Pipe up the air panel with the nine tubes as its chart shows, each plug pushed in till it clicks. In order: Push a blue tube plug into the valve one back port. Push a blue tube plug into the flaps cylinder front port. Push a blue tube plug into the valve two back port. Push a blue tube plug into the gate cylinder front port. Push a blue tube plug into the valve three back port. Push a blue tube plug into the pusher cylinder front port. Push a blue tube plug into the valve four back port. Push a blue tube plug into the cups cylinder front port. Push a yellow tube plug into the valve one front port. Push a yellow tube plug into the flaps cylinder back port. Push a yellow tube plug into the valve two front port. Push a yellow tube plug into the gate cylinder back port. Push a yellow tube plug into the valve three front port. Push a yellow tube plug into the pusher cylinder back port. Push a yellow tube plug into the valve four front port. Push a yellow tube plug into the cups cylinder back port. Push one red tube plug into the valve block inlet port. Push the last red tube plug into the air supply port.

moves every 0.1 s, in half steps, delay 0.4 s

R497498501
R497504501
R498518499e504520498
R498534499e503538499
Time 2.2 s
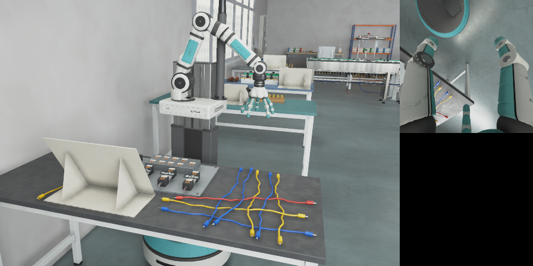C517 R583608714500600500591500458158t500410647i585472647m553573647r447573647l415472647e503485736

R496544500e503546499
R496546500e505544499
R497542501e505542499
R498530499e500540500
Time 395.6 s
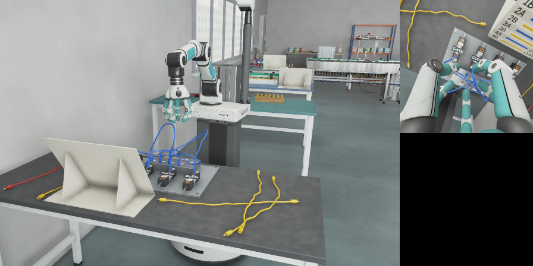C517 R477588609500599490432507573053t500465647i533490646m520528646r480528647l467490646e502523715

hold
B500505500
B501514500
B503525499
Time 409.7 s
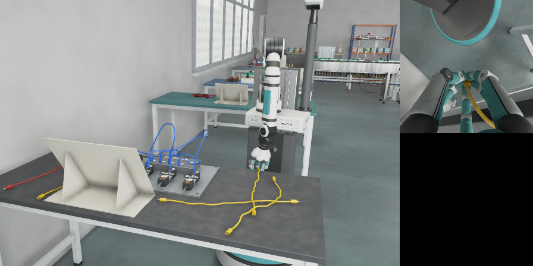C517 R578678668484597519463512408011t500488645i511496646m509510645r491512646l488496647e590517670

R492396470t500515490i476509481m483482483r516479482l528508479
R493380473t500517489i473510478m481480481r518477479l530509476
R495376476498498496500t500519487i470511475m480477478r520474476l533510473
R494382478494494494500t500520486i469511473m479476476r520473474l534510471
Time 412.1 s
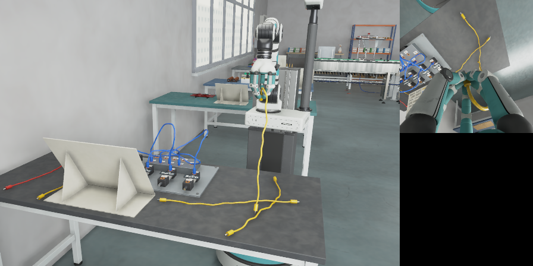C517 R563556589496599485482484403010t500488645i511496646m509510645r491511646l488496646e592500697

R528494651506480501500
R529502653506480501500
R524508637504480500500
R517508618503478502500t501518487m478477476
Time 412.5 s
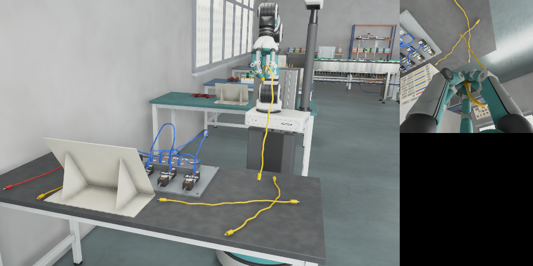C517 R564538591494596471491471405010t500488645i511496646m509510645r491511646l488496646e596495710

R497508577502478504500
R478508534501480503500
R464508514502480501500t501516489i471510477m479479479r520475476l532510472
R456508516502480504500t501511494i478508484m483485486r516480484l527508480
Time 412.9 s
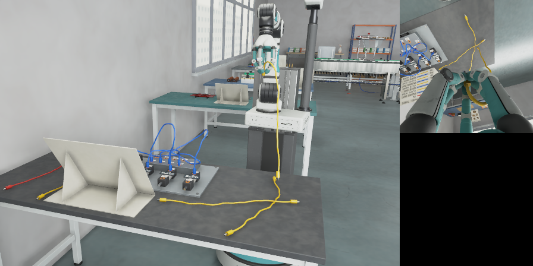C517 R570539622497596473506473404010t500489644i511497646m509510645r491511646l489496646e604493737

R445506523501480505500t500515490i474508480m484479481r517478481l527509479
R436504527500482504500t500517488i471509477m482476478r518475478l530510476
R440504528498486503500t500520486i469510474m480474475r520473474l532511473
R449502524497490505500
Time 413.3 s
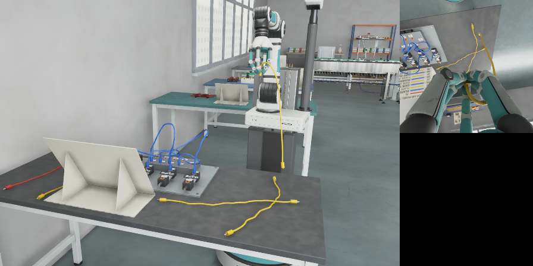C517 R566541630499596473522474406010t500489644i511497646m509510645r491511646l489496646e606494740

R469500517t500518487i471509476m481476477r519475476l530510475
Rt500515490i474508480m483479481r517477480l528509479
Rt500513492i476508483m484481484r515479483l525508482
Ri477507483m485482484r515480484l524508483
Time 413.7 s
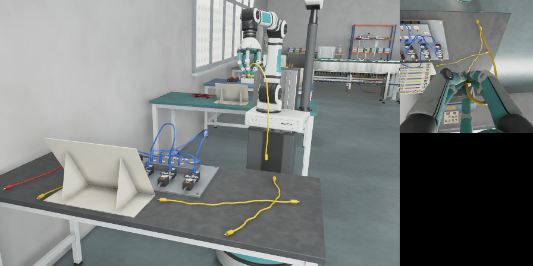C517 R553542635499596472535474410010t500489644i511497646m509510645r491511646l489496646e607494738

R499498502500498500500
hold
hold
hold
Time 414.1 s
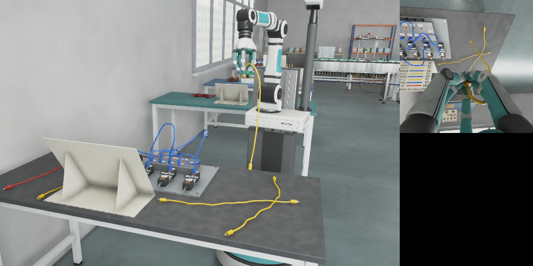C517 R551542636498596471536474410010t500489644i511497646m509510646r491511646l488496646e608494738

hold
hold
hold
hold
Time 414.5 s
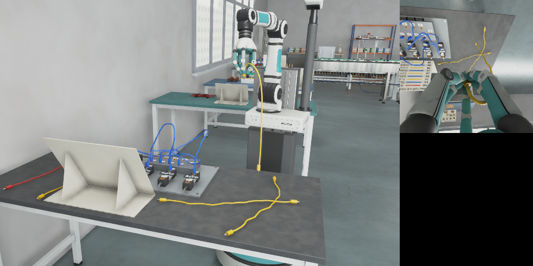C517 R551542636498596472537474411010t500489645i511496646m509510646r491511646l488496646e608494738

hold
hold
hold
hold
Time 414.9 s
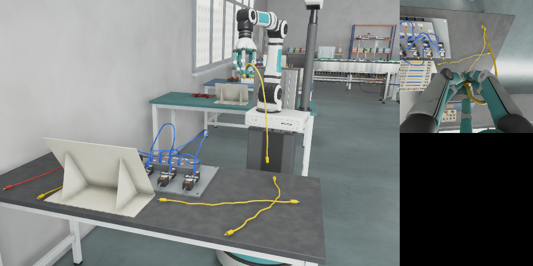C517 R551542636498596472537474411010t500489645i511496646m509510646r491511646l488496646e608494738

hold
hold
hold
hold
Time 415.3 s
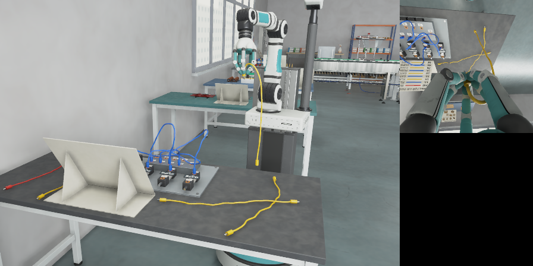C517 R551542636498596472537474411010t500489645i511496646m509510646r491511646l488496646e608494738

hold
hold
hold
hold
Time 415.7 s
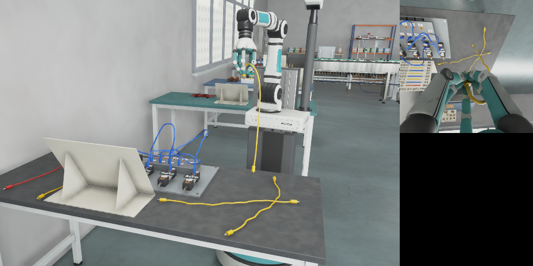C517 R551542636498596472537474411010t500489645i511496646m509510646r491511646l488496646e608494738

hold
B496496500
B489490500
R496498507 B481482500
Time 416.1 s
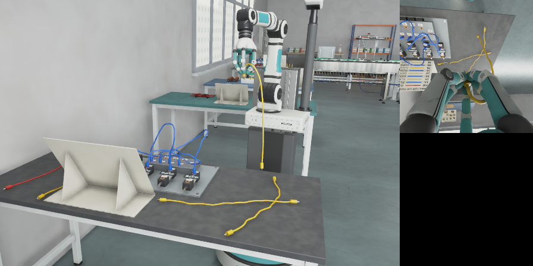C517 R551542636498596472537474411010t500489645i511496646m509510646r491511646l488496646e608494738

B473475500
B467469500
B462464500
B459461500
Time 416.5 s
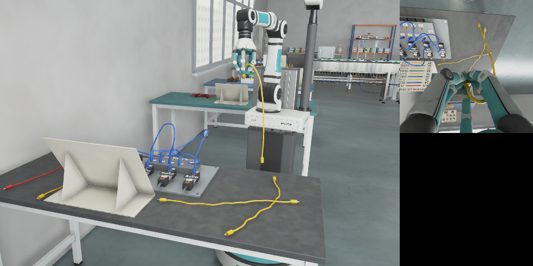C517 R550542640498596472537474411010t500489645i511496646m509510646r491511646l488496646e606494744

B457460500
B458461500
B460463500
B463466500
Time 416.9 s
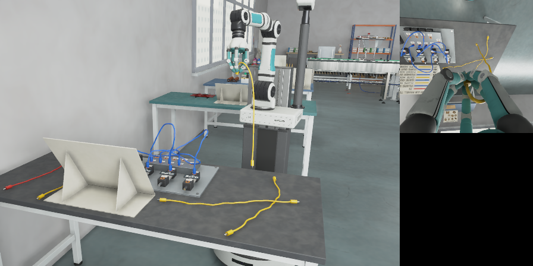C517 R543542660498596472537474411010t500489645i511496646m509510646r491511646l488496646e599494765

B468470500
B475476500
R499500497 B483483500
B491491500
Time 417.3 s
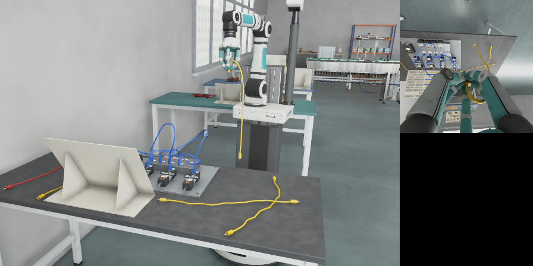C517 R536542684498596471537474411010t500489645i511496646m509510646r491511646l488496646e592494789

hold
hold
hold
hold
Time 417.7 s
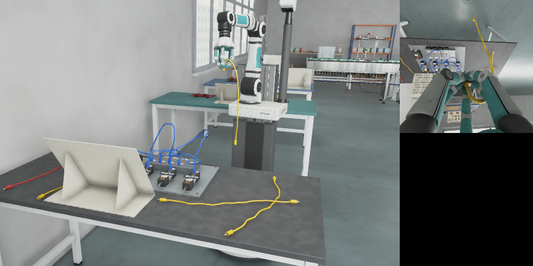C517 R531542698498596471537474411010t500489645i511496646m509510646r491511646l488496646e589494800

hold
hold
R486524520502478497500
R473554538505454496500
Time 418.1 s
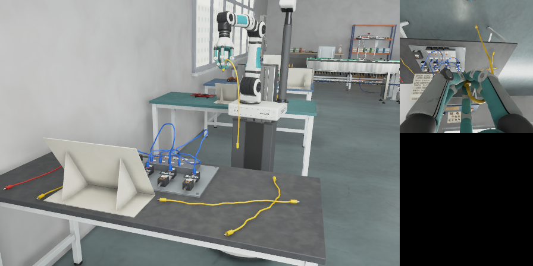C517 R532542697498596472537474411010t500489645i511496646m509510646r491511646l488496646e589494799

R459582546504440493500t500514491i475508482m484480483r516479482l526508481
R452600546503434490500t500517488i472509477m481477479r518475478l530510476
R444618537503440488500t500520486i469510474m480475475r520473474l532510473
R438632524503452488500i469510473l533511472
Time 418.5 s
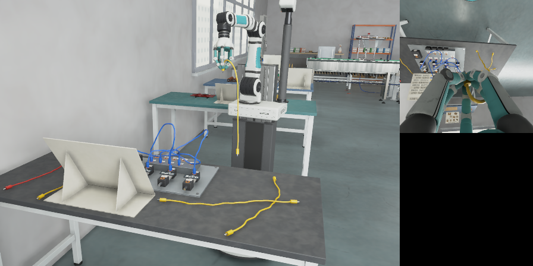C517 R530546700503596473547475415010t500489645i511496646m509510646r491511646l488496646e589494798

R435642508502470492500
R435644492502486497500
R437642484
R437640482
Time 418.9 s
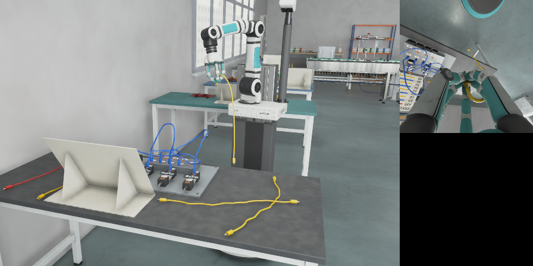C517 R520569709522596480577471444010t500489644i511496646m509510645r491511646l489496646e578493786

R436640479
R436638474
R440624456
R447602432
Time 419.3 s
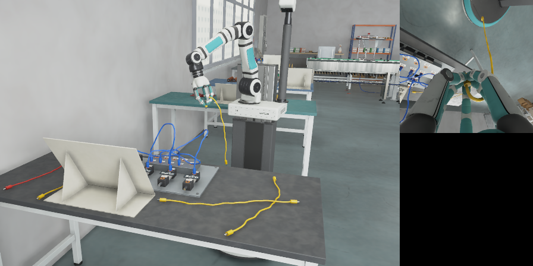C517 R506601707527595484582468452010t500489644i511496646m509510645r492511646l489496646e558499772

R458572409
R471542395
R477522389
R481514389
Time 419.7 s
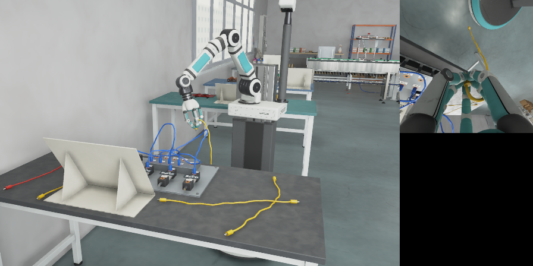C517 R492631699528595484581468451010t500489644i511496646m509510645r492511646l489497646e538513756

R482512397
R483510407
R482508420
R483508434i470510475r520474475l532510474
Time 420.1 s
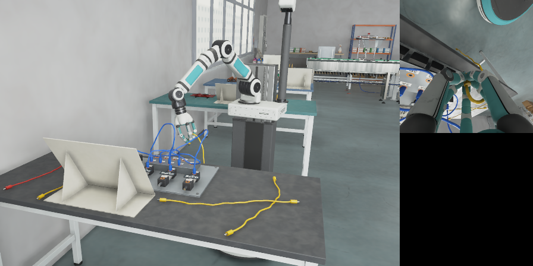C517 R486640680527595485582469451009t500489644i511496646m509510645r492511646l489496646e532524746

R489504459t500518487i471510476m481476477r519474476l531510475
R497500485t500515489i474508480m483479481r517477480l527509479
Rt500513491i477507483m485482484r515480483l524508482
hold
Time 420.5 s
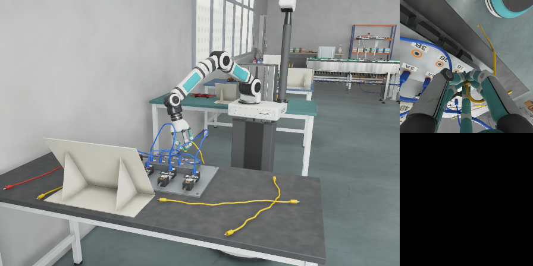C517 R481644657527595485582469451009t500489644i511496646m509510645r492511646l489496646e528542733

hold
Ri477508483
hold
hold
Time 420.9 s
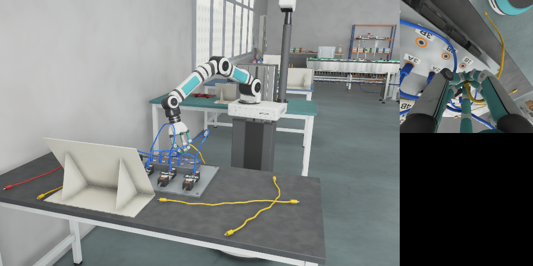C517 R480644654526595484582469451010t500489644i511496646m509510646r491511646l488496646e528543732

hold
hold
hold
hold
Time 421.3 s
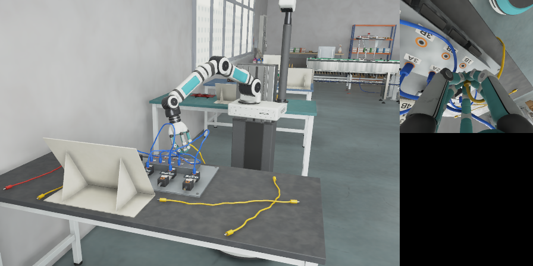C517 R480644654526595484582469451010t500489644i511496646m509510646r491511646l488496646e528543732

hold
hold
hold
hold
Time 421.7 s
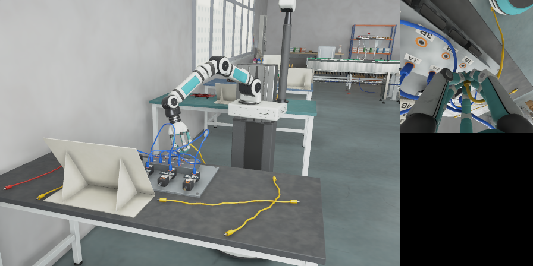C517 R480644654526595484582469451010t500489644i511496646m509510646r491511646l488496646e528543732

hold
hold
hold
hold
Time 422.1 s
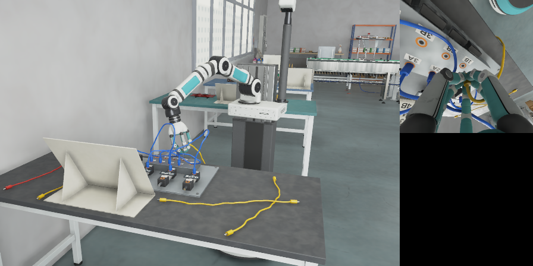C517 R480644654526595484582469451010t500489644i511496646m510510646r491511646l488496646e528543732

hold
hold
hold
hold
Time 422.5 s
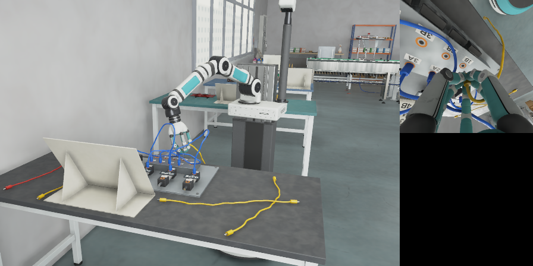C517 R480644654526595484582469451010t500489644i511496646m509510646r491511646l488496646e528543732

hold
hold
hold
hold
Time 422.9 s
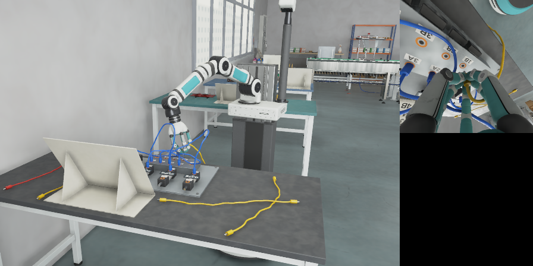C517 R480644654526595484582469451010t500489644i511496646m510510646r491511646l488496646e528543732

hold
hold
hold
hold
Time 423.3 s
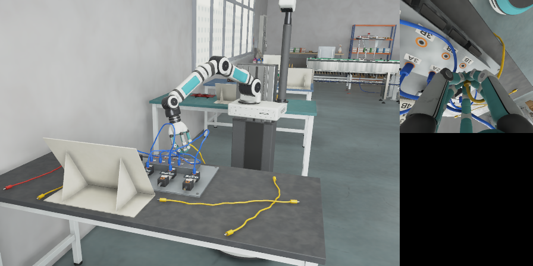C517 R480644654526595484582469451010t500489644i511496646m509510646r491511646l488496646e528543732

hold
hold
hold
hold
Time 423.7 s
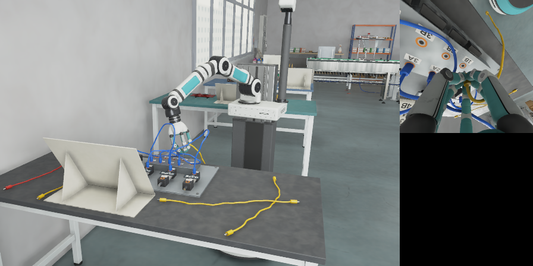C517 R480644654526595484582469451010t500489644i511496646m509510646r491511646l488496646e528543732

hold
hold
hold
hold
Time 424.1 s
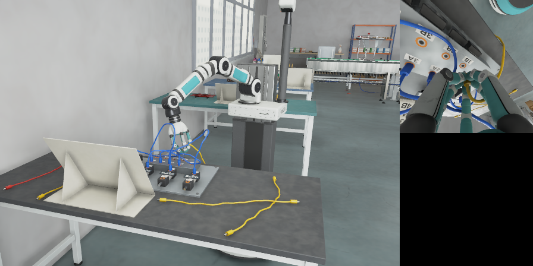C517 R480644654526595484582469451010t500489644i511496646m510510646r491511646l488496646e528543732

hold
hold
hold
hold
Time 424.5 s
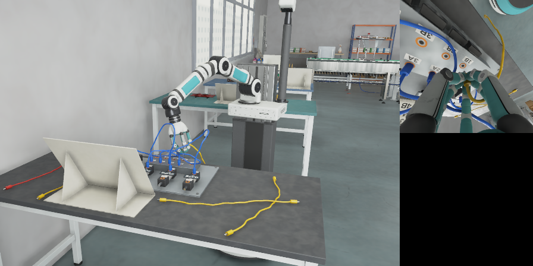C517 R480644654526595484582469451010t500489644i511496646m509510646r491511646l488496646e528543732

hold
hold
hold
hold
